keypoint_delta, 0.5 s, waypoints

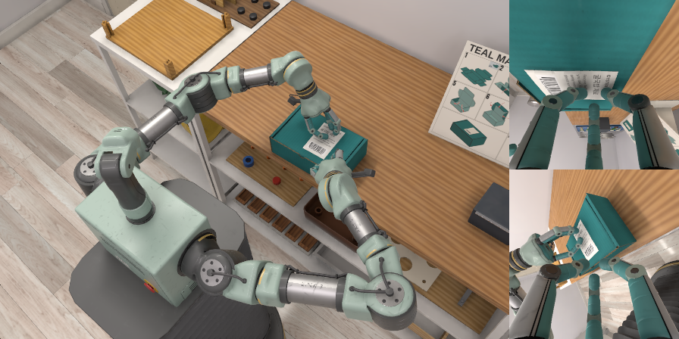R 70 1186 799, -1 64 76, -44 68 -58, 19, tips 0 -17 146, 15 9 147, -15 9 146. L 84 1245 962, 39 88 -26, 17 21 96, 22, tips 0 21 148, 17 -10 148, -14 -8 146. Base. Camera 1346, -10 83 56, 99 12 0

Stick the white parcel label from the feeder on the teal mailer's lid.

R506492486502497503498503497t500501500i500500500m500500500 L471485465497499495499501505t500496499i497502499m500500500 B501500500
